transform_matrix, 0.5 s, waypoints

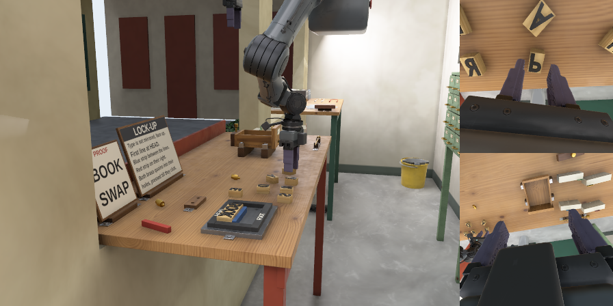R 447 -294 550, 0 0 -100, 0 -100 0, 94. L 125 157 60, 0 0 -100, -23 -97 0, 36. Base. Camera -73 1505 395, 28 -94 -21, -96 -29 -1
right matrix: 1.000 0.000 0.000 0.447 0.000 -1.000 -0.001 -0.294 0.000 0.001 -1.000 0.550; gripper: 0.094
left matrix: 0.972 -0.233 -0.002 0.125 -0.233 -0.972 0.001 0.157 -0.002 -0.001 -1.000 0.060; gripper: 0.036
base: 0.000 0.000 0.000

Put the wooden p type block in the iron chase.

right matrix: 1.000 0.000 0.000 0.446 0.000 -1.000 0.000 -0.294 0.000 0.000 -1.000 0.550
left matrix: 0.975 -0.223 -0.001 0.122 -0.223 -0.975 0.001 0.159 -0.001 -0.001 -1.000 0.033
